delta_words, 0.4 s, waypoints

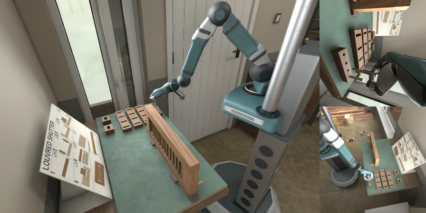R -62 528 947, -41 65 64, -87 -6 -49, 0, tips 17 36 106, 19 55 108, 6 43 65. Base. Camera 649, -3 53 85, 100 5 0

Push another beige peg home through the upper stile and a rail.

R right 9 up 4 near 18 tipnear 13 cw 6 open 1t501505498i501496497m500501498
